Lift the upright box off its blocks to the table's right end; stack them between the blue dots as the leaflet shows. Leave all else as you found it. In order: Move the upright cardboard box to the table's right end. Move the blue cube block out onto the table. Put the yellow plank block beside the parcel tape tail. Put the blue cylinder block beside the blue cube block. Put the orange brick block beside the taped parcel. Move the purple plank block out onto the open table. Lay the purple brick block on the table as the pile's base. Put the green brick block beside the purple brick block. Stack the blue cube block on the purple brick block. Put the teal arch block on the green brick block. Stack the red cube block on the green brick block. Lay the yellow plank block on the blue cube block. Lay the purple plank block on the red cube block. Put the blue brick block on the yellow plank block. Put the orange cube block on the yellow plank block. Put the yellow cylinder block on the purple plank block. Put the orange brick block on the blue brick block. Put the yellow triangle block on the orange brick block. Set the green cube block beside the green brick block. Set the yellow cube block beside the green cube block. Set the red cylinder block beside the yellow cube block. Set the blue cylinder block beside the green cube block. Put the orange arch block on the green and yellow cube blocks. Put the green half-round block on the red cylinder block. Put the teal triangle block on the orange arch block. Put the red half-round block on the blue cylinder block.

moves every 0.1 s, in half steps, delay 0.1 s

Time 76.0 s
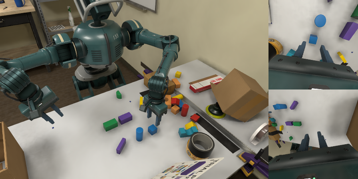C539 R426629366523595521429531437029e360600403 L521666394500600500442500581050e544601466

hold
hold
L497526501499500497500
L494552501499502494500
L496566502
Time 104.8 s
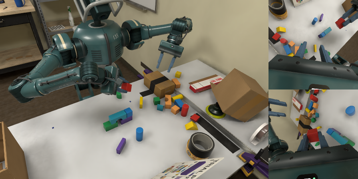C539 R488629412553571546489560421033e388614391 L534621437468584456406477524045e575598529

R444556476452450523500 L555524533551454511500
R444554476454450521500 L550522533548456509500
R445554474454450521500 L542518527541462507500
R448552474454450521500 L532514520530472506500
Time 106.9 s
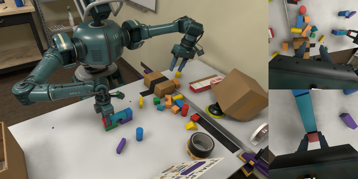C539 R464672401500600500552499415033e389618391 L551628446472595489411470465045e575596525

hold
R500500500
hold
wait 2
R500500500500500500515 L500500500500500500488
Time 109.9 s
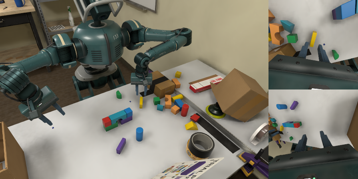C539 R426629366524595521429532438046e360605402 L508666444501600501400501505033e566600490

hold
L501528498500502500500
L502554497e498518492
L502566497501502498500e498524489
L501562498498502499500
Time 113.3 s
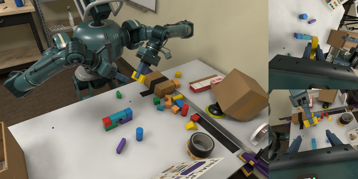C539 R489606409564564542561491421084e390609391 L502619416457577453436437456016e570595501

R523516516
hold
hold
hold
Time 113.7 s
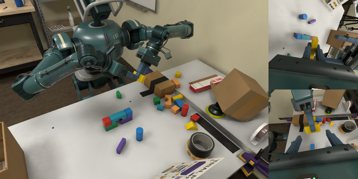C539 R494609412564563543563490423084e392610390 L502619416457577453436437456016e570595501

R514514512502500494500
R527528524504500491500
R536536529
R536532525502500497500
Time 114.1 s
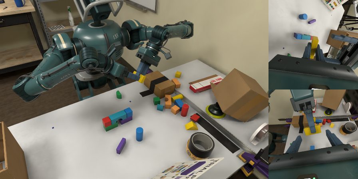C539 R497613415567560544562488422084e394614390 L502619416457577453435437456016e570595501

R532526520
R524522514
R512512508
hold
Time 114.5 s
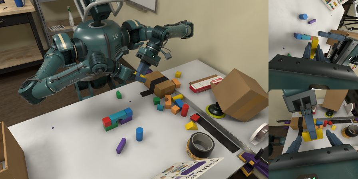C539 R503618419567559545562488423084e398616390 L502619416457577453435437456016e570595501

hold
R500498500500500500460
R500498500500500500460
R500500500500500500460
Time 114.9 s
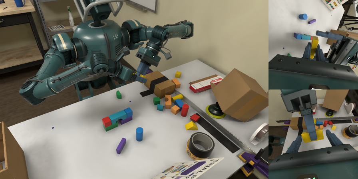C539 R503618419567559545562488422080e398616390 L502619416457577453435437456016e570595501

R500500500500500500460
R501500498500500500460
R501500498500500500490
R501500498500500500490
R501500498500502500490
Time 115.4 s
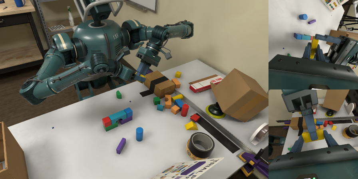C539 R503618420567559545562489423067e398616390 L503619416457577453435437456016e570595501

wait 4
L497500501500500500514
L497500501500500500512
hold
hold
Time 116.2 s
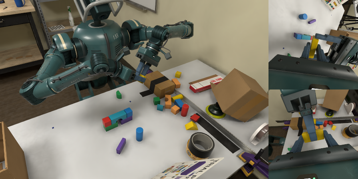C539 R504618419567559545562489422067e398616390 L502619416457577453435437456028e570595501

L507490507
L516470519
L535458534501502498500
L556456546505506496500
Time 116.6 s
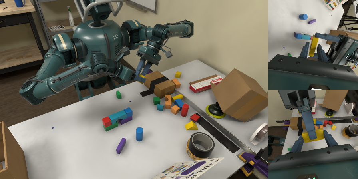C539 R504618419567559545562489422067e398616390 L504617418457577453435437456028e570594503

L576480555511510491500
L593516559517516485500e514508551
R497506501494494501500 L604544560521520480500e512512550
R493516500488482504500e506490499 L609554561524522480500
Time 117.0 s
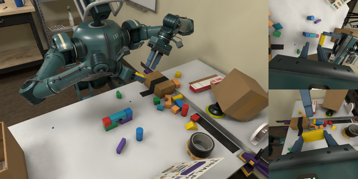C539 R504618419567559545562489422067e398616390 L518613429459583462429444457028e573594513

R486530500477468508500e520490499 L606554561524522480500
R480542498466456511500e527490499 L604552560523520482500
R477550498460450512500 L591544551519518484500
R473554496458446512500 L569534538515514486500
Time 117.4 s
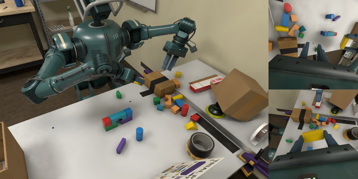C539 R500625419552571547580479444067e403614390 L543624443467593483415463462028e575599523

R473552493458446512500 L541520521508508491500
R473554493458446515500
R474554492456444514500
R475552490456444514500 L500500500501500498500
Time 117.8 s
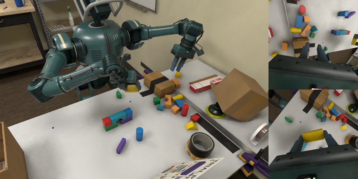C539 R495636418527588539596477486067e410612390 L550628447471595489412469465028e575600524

R475550490458444512500e527484504
R476550488458446512500e522486503
R478554490460448512500e519490504
R481566489463452511500
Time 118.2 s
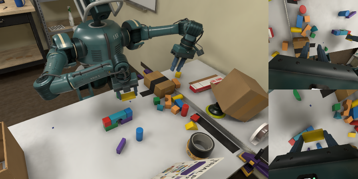C539 R490647416507598516594488531067e414610391 L550628447472595489412470465028e575599524

R485568490472464509500
R492560494484480506500
R497540498
R500520500
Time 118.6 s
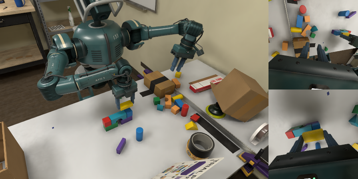C539 R487659414500600501586500552067e416612391 L550628447472595489412470465028e575599524

hold
hold
R500498500
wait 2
R500498500
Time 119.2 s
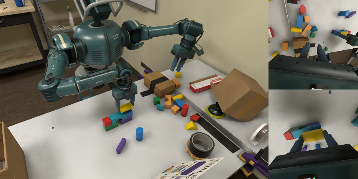C539 R487661414500600500586500552067e415613391 L550628447472595489412470465028e575600524

hold
hold
hold
R496516502504498501500
R495532504506498502500
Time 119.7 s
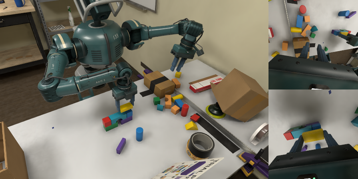C539 R487662414500600501585499552067e415614391 L550628447472595489412470465028e575600524

R496532502505498503500
R499522502
hold
hold
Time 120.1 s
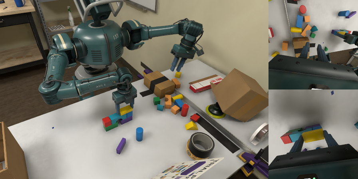C539 R486667415498600504585499553067e415616391 L550628447472595489412470465028e575600524

hold
hold
R498502499500500500514
R498502499500500500513
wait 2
